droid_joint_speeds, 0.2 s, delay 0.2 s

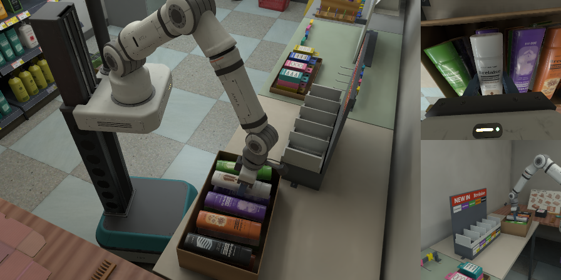R joints 34 48 98 -5 43 -18, 487 -309 113, -16 4 -99, -21 -98 0, 49. Torso joints 608. Base. Camera 456 -936 937, -8 70 -71, 99 11 -1

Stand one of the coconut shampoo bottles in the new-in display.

[-0.21, -0.33, 0.27, 0.30, -0.30, -0.03, 0.61, 0.000, 0.000, 0.000, 0.00]
